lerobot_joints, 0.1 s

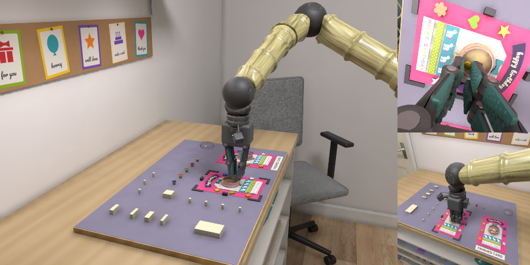R joints 121 25 61 112 112 67 -13, 637 17 53, 0 0 -100, 100 -1 0, 11. Torso joints 540. Camera 395 978 498, 33 -89 -31, -94 -35 -1
{"j1.pos": 120.7, "j2.pos": 24.5, "j3.pos": 60.8, "j4.pos": 112.5, "j5.pos": 111.7, "j6.pos": 66.9, "j7.pos": -12.9, "grip.pos": 10, "t1.pos": 540.3}

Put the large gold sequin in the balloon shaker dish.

{"j1.pos": 120.5, "j2.pos": 24.6, "j3.pos": 60.8, "j4.pos": 112.4, "j5.pos": 111.7, "j6.pos": 66.8, "j7.pos": -13.0, "grip.pos": 8, "t1.pos": 540.3}
